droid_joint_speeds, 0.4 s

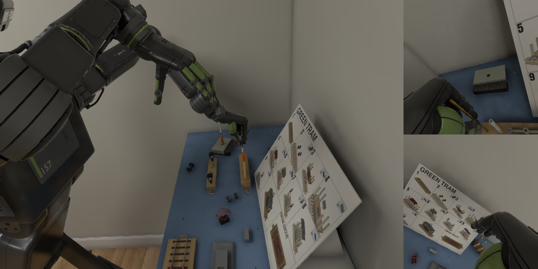R joints 117 10 -77 98 -98 102 -94, 423 49 422, 0 0 -100, 100 0 0, 96, tips 15 -12 123, 21 106 124, 4 106 125, -13 107 122, -28 104 102. L joints -60 124 23 106 35 -40 118, 517 392 92, 14 -9 -99, -85 -52 -7, 0, tips 15 -40 124, 16 -54 126, 6 -44 72, -10 -40 64, -22 -39 57. Torso joints 461. Base. Camera 571 -480 635, -20 85 -49, 98 14 -14

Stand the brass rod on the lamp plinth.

[0.00, 0.00, 0.00, 0.00, 0.00, 0.00, 0.00, 0.00, 0.000, 0.000, 0.000, 0.000, 0.000, 0.000, 0.000, 0.000, 0.000, 0.000, 0.000, 0.000, 0.000, 0.000, 0.000, 0.02, 0.00, -0.01, 0.01, 0.01, 0.00, -0.01, 1.00, 0.000, 0.000, 0.000, 0.000, 0.003, -0.003, 0.000, 0.000, -0.003, 0.000, -0.003, -0.006, 0.002, -0.003, -0.003, 0.000, 0.000, 0.000, 0.000]
